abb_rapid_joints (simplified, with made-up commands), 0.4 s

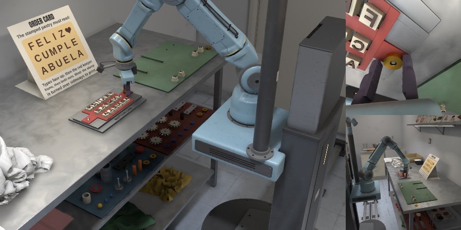R joints -34 37 -23 111 14 42 115, 521 139 887, 2 1 -100, 75 -66 0, 35. Torso joints 502. Base. Camera -457 1304 1739, 46 -70 -55, -84 -54 -1
MoveAbsJ [-33.5,36.8,-23.2,110.8,13.6,42.0,115.3], v10, fine, tool0;
g_MoveTo 35.0;
Set_torso [501.7];
Set_base [0.0,0.0,0.0];

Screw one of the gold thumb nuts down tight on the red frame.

MoveAbsJ [-23.2,35.9,-7.6,108.5,-1.2,41.7,77.9], v200, fine, tool0;
